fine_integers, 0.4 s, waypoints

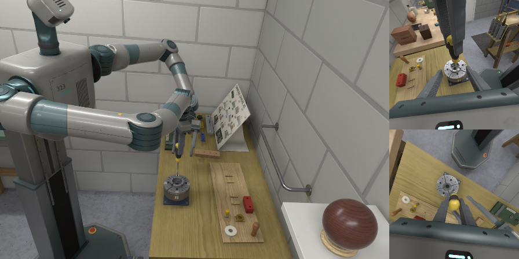R 469 224 252, 1 0 -100, -70 72 -1, 31. L 467 277 198, 18 -77 -61, -98 -22 0, 75. Camera 843 -751 1043, -25 80 -54, 93 35 8
46876,22435,25235,-11823,29067,-80,3105,46698,27721,19774,18885,-15082,9236,7473

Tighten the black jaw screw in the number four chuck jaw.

47147,22568,24921,3594,31159,4,2120,46741,27718,19752,18883,-15078,9230,7473
